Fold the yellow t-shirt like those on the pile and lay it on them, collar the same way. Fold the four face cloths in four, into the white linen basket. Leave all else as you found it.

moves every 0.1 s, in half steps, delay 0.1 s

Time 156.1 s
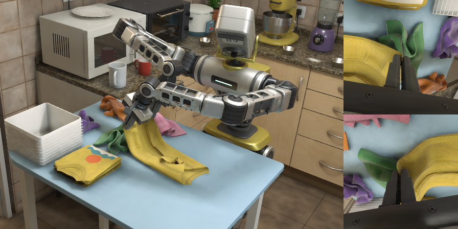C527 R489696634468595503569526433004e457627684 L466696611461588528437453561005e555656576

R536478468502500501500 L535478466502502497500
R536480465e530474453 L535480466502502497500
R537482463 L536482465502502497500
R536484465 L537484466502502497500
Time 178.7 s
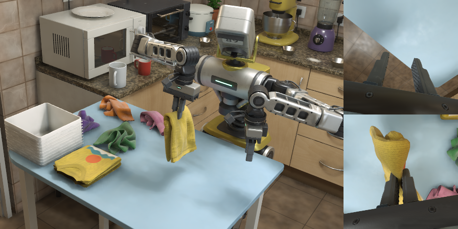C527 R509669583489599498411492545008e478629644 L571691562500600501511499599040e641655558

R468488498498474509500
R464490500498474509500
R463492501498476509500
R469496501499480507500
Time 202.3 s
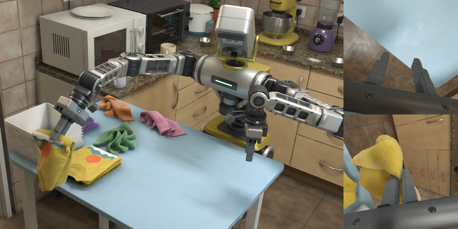C527 R414679550457569441459427445007e464650649 L571691562500600501511499599040e641655558

R503536505
R507534508
R507532513501500498500
R512530517
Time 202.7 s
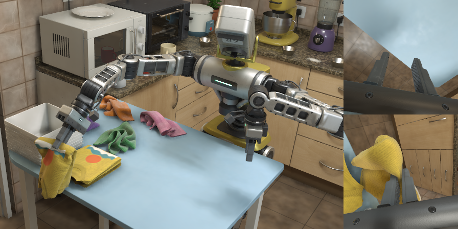C527 R415687551457568441459427445007e461653652 L571691562500600501511499599040e641655558

R515528520503500500500
R517528521504498498500
R517526524
R517526524502500497500
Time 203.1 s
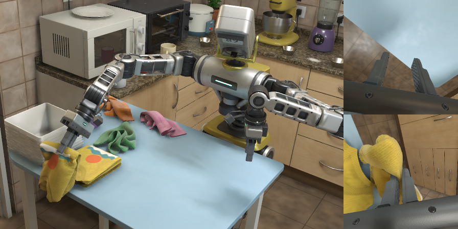C527 R418693555458570442459429443007e458654657 L571691562500600501511499599040e641655558

R517522524
R517522524504500498500
R516522525504500498500
R518522525502500497500
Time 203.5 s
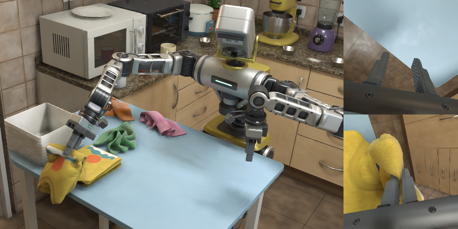C527 R422698560459572444458430442007e455655663 L571691562500600501511499599040e641655558

R517520527502500497500
R518518525504500498500
R517516527504500498500
R519514528
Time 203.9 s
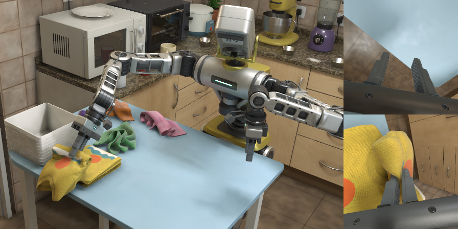C527 R426703566460574445456432441007e453656668 L571691562500600501511499599040e641655558

R519512528501500498500
R520510529502500497500
R520510529
R520510529504500498500
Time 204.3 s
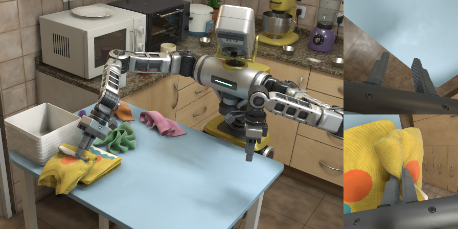C527 R430705572461575446456434439007e451656673 L571691562500600501511499599040e641655558

R520508529
R517506524
R511504519501500498500
hold
